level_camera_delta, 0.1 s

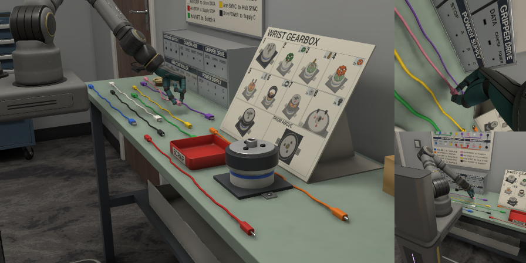R -71 382 1553, 15 93 -34, 95 -4 32, 1, tips 12 28 104, 14 47 106, 5 38 53. Base. Camera 1224, -1 30 96, 100 4 0

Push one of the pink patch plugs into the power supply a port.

R503496506500492500499t503512496i501488496m500500500 B500500500
